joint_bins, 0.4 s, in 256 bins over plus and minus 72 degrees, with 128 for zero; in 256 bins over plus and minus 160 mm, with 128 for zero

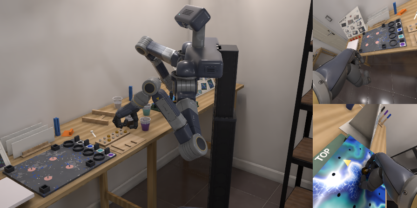R joints 28 100 143 102 21 -1 -112, 178 -572 38, 0 0 -100, -55 -83 0, 16, tips 17 25 106, 17 69 108, 7 43 74, -10 41 66, -22 39 60. L joints 98 56 -47 127 74 -105 7, 322 380 274, 0 0 -100, -100 0 0, 15, tips 17 -26 107, 17 -68 108, 6 -44 74, -10 -40 66, -21 -39 60. Torso joints 620. Base. Camera 24 1741 934, 11 -92 -36, -99 -12 0

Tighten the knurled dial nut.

128 128 128 128 128 128 128 32 128 131 128 128 125 128 128 128 128 128 128 128 128 128 128 128 128 128 128 128 128 128 40 128 128 128 128 128 128 128 128 128 128 128 128 128 128 128 128 128 128 128
